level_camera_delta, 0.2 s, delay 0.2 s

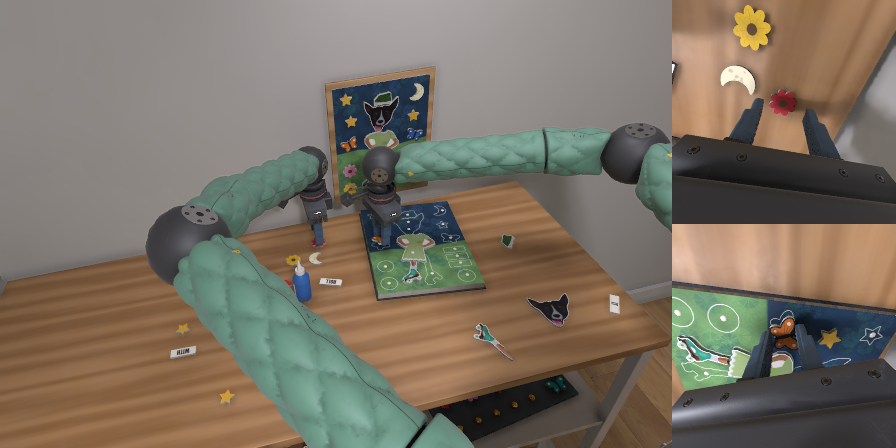R 64 786 918, 0 100 0, -43 0 90, 29. L -102 798 958, 0 100 0, -23 0 97, 51. Base. Camera 835, -4 63 78, 100 7 0

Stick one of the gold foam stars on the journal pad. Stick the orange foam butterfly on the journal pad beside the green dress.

R500511499500500500494 L500515499500501500500 B500500500
